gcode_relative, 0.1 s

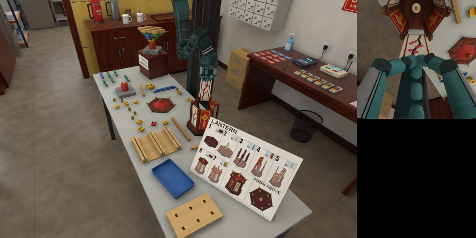R 104 386 310, -2 -5 -100, 52 -86 3, 0, tips 0 -6 150, 5 3 151, -10 6 152. Base. Camera 779 1276 896, -38 -68 -62, -88 47 2

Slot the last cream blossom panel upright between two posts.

G91 G1 X0.1 Y0.4 Z-13.6 A0.0 B0.0 C0.0 S16.3
